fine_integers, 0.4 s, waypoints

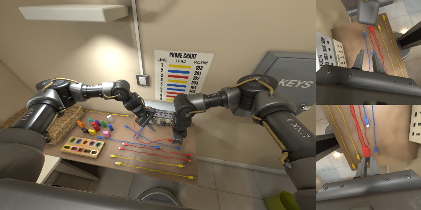R 423 -58 986, 0 0 -100, 100 -5 0, 10. L 467 69 1040, -12 -54 -83, -86 48 -19, 25. Base. Camera 130 10 1576, 69 9 -72, 12 -99 0
42282,-5823,98564,-22713,-21640,-36,1043,46665,6860,104003,12929,-23592,6171,2471,0,0,0

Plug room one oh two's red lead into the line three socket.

42280,-5809,98568,-22715,-21641,-38,44,43256,1325,104273,15601,-19313,7331,2471,-13,0,2
